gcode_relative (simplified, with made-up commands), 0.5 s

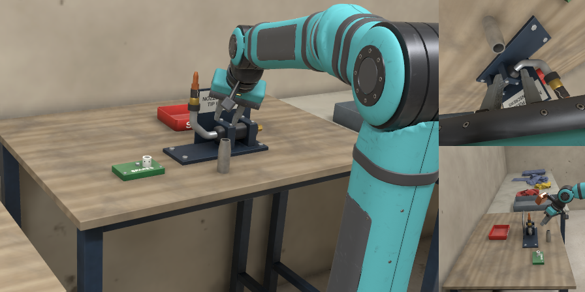R 635 -215 962, 53 -18 -83, 58 79 20, 30. Camera -413 630 1392, 73 -58 -35, -60 -80 7

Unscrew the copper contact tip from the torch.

G91 G1 X45.6 Y-7.7 Z74.6 A16.1 B18.6 C-42.7 S29.8
